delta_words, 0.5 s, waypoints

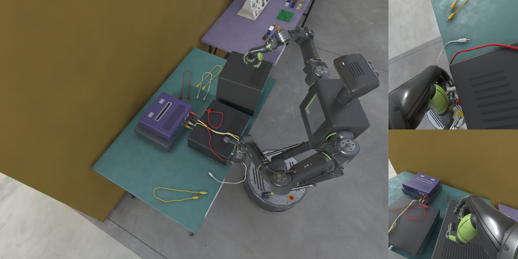R 322 976 1005, -21 91 -37, -87 0 50, 11, tips 17 29 106, 17 66 108, 6 44 74, -10 40 66, -21 39 59. L 241 1319 601, 4 85 53, 24 -52 82, 0, tips 11 -36 105, 18 -56 109, 6 -45 63, -10 -43 56, -22 -42 51. Base. Camera 1391, 0 86 51, 100 0 0

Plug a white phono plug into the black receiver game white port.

R left 2 down 1 away 1 tipaway 0 open 1t500500500i500500500m500500500r500500500l501500500 L left 4 up 3 away 2 tipaway 1 cw 3 tipleft 2t508482490i504518488m500500500r500500500l500500500 B500500500
